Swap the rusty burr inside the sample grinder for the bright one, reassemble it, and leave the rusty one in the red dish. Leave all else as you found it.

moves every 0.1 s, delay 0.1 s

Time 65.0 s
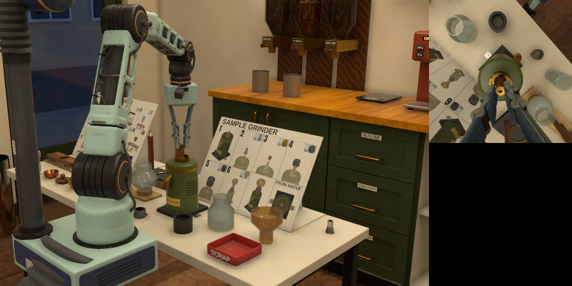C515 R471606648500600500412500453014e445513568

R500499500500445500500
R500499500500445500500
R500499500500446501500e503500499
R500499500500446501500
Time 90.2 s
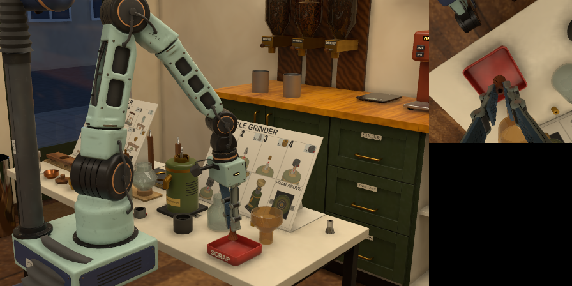C515 R509642574512599506449500586014e448507547

hold
hold
R500506500
R501513500
R501518500e509506518
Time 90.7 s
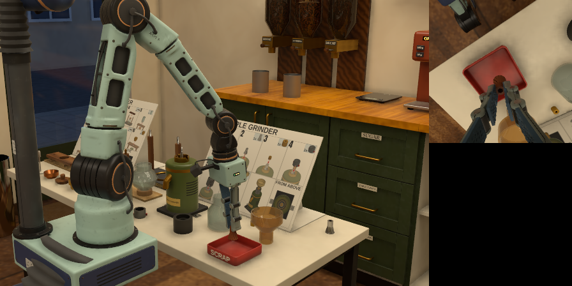C515 R510644574512599506450500586014e449508549

R500520500
R500516500
R500510499500500499520
R500504500
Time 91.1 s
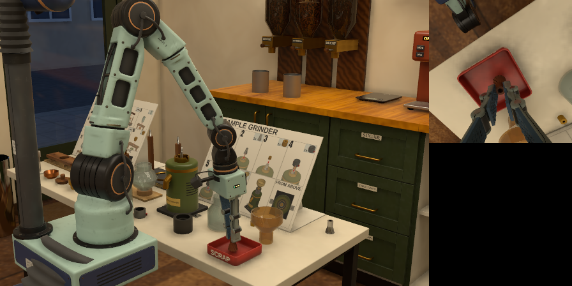C515 R510651574512599506449500586014e453510555

hold
R500500500
hold
hold
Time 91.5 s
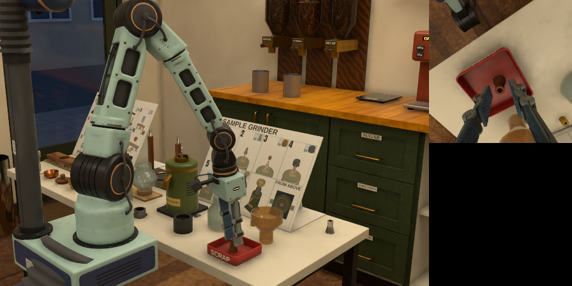C515 R510652574512599506449501586034e453510555

R500493500
R501484500
R505473500
R513466499500500501500
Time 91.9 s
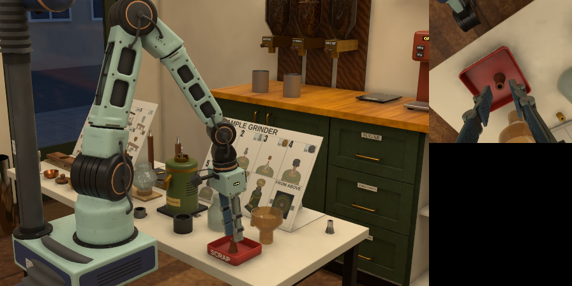C515 R511645574512599507449501586034e449508550

R526467499
R539472500499501502500
R547479503498501503500
R549485507
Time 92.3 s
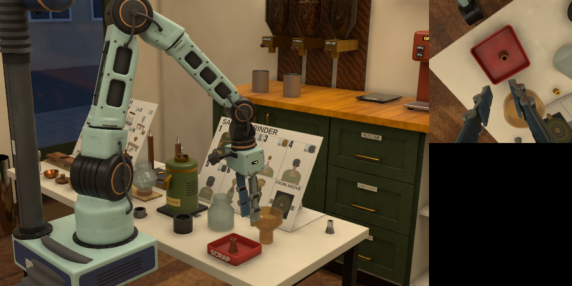C515 R526632574509599505450500587034e452509552

R549490511499501502500
R550492513499501502500
R549496517499501502500
R547499520499501501500
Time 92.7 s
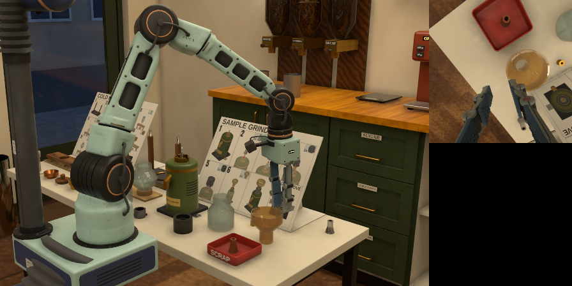C515 R547628580505600503451500587034e467518564

R546502524499501501500e534531526
R544504527499500501500e534534524
R542507530499500501500e535537520
R540510531500501501500
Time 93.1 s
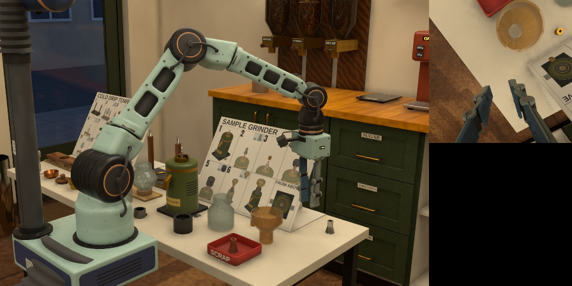C515 R567630592502600501452500588034e483533574

R536516534500501501500
R531520533499501500500
R524523528500501500500
R516524521
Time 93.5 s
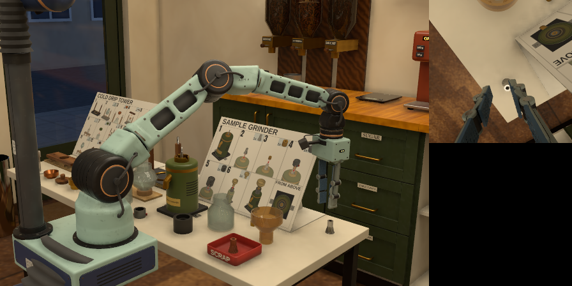C515 R580639605499600499453501588034e498554579

R509520512501500499500
R504515506
R502507501
hold
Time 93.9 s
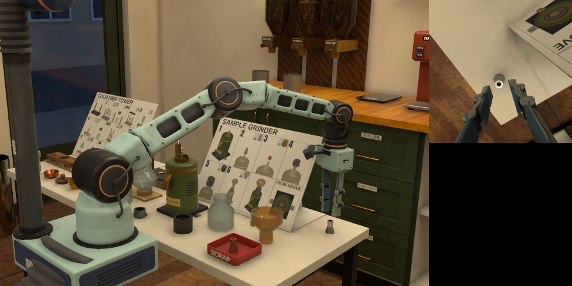C515 R582645609500600499453500588034e501560580

hold
hold
hold
R500505499500493500500
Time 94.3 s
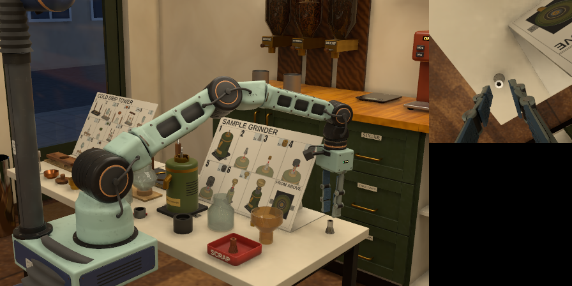C515 R582645609500600500453500588034e501559580

R499511499500485500500
R499513499500482500500
R500512499500481500500
R500512499500482500500
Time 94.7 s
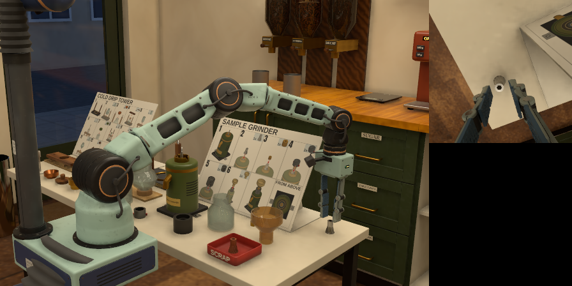C515 R582650608500600500433500574034e502560579

R499511499500484500500
R500506500500491500500
hold
R500500500
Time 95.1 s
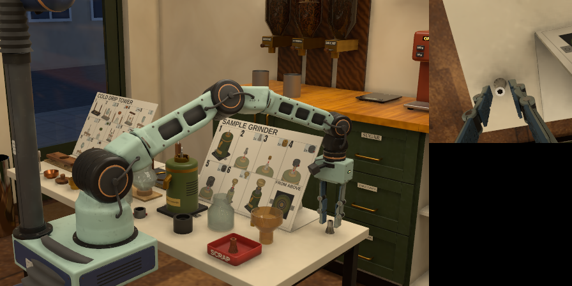C515 R582653608500600500422500563034e502561579

R500500500500500500474
R500500500
hold
hold
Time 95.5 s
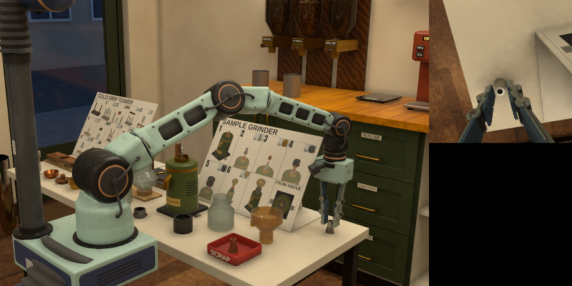C515 R582653608500600500422500563014e502561579

hold
hold
hold
R500499500500500500504
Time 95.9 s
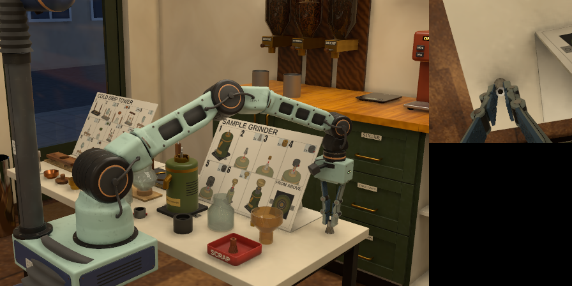C515 R582653608500600500422500563014e502561579

hold
hold
R500500500
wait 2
R499492499
R497482497
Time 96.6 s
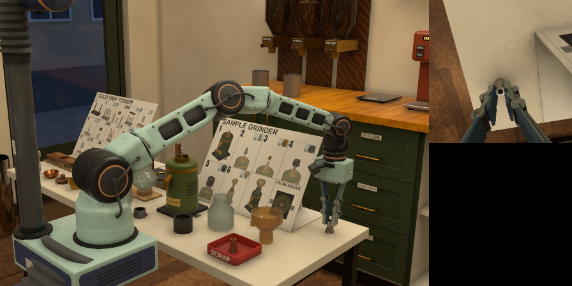C515 R582653608500600500422500563014e502560579

R487473490e484472500
R476470482
R467469477500501500500
R461470476
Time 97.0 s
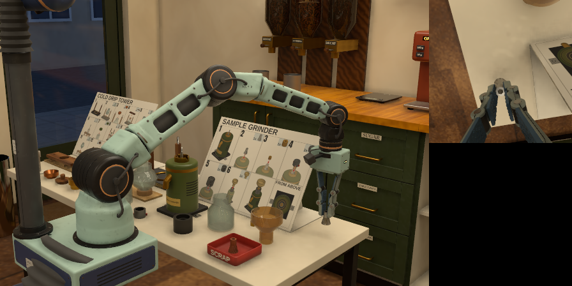C515 R575641602501600500422500563014e492543577

R457471478499501501500
R456471482
R455472486
R453472490499501501500
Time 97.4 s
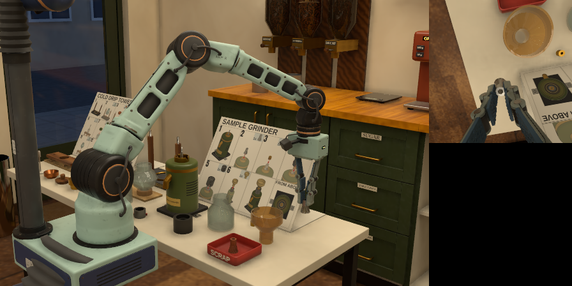C515 R556629593501600500423500564014e475524570

R452472495
R452473500499501502500
R452473506499501502500
R452474511499501501500
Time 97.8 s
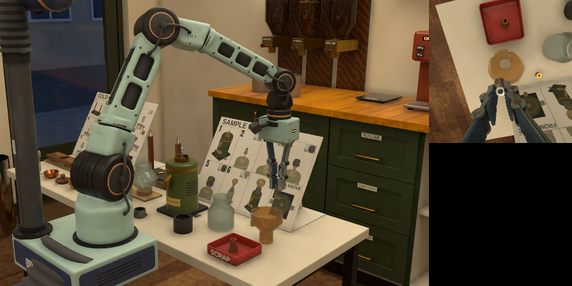C515 R535617592501600500424500565014e457513560

R453474516
R455475520500501501500
R457476525
R458478529499501501500
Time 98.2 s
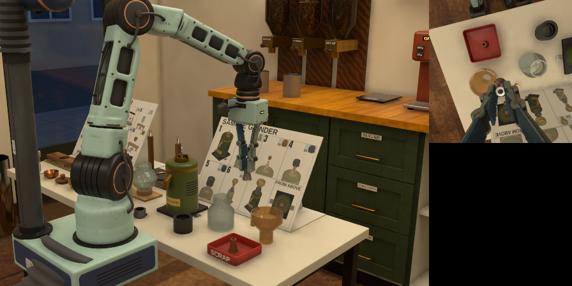C515 R515606599501600500425500566014e446507550

R460480532499501501500
R461480536500501501500
R463482537
R464484539
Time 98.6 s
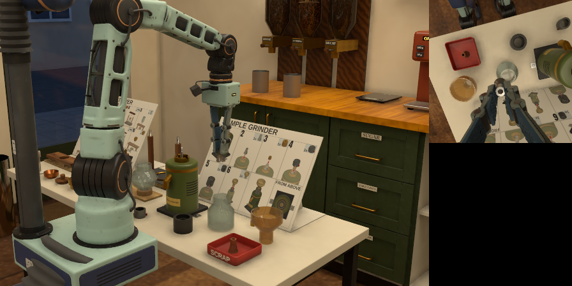C515 R497597614500600499426501567014e442507549

R465487541500501501500
R467489543e492506522
R468492544501501500500
R469495544
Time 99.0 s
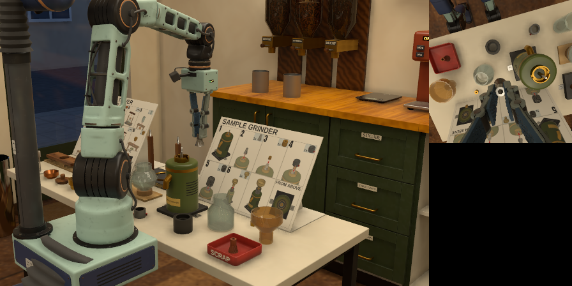C515 R482591632500600499426501568014e439509558

R474502539
R480510532
R487514519
R495513508
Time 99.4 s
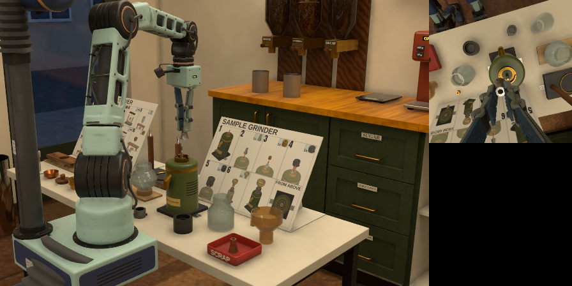C515 R471593648500600499427501568014e438513568

R499508501
hold
hold
hold
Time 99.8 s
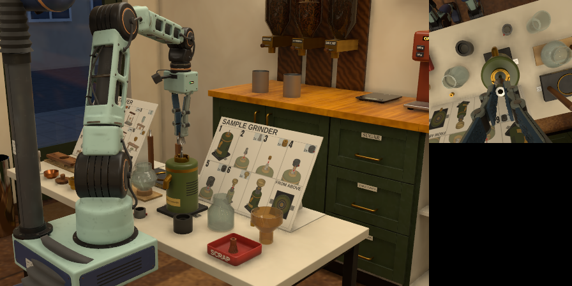C515 R471596648500600500427500568014e437513568

hold
R501500500500501500500
R501501500
R501503500
R500504499
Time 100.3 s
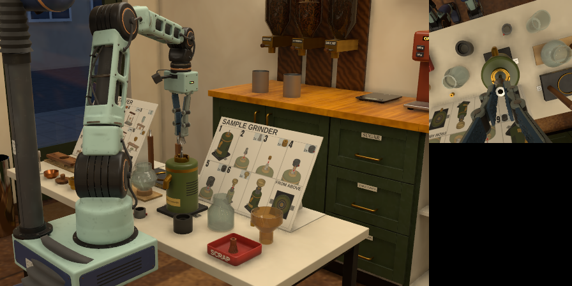C515 R471597648500600500427500569014e438513568

R500504500
R500505500
R500506500
R500506500
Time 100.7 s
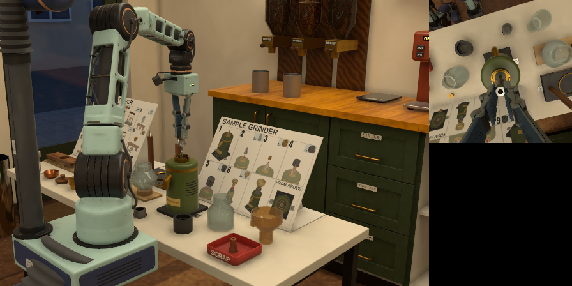C515 R471599648500600500427500569014e438513569

R500505500
R500505500
R500505500
R500506500
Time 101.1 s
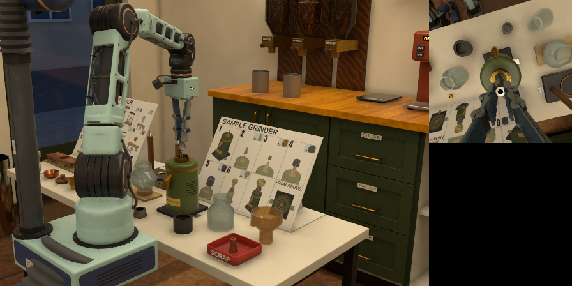C515 R471601648500600500427500569014e438513569

R500506500
R500505500
R500505500
R500505500
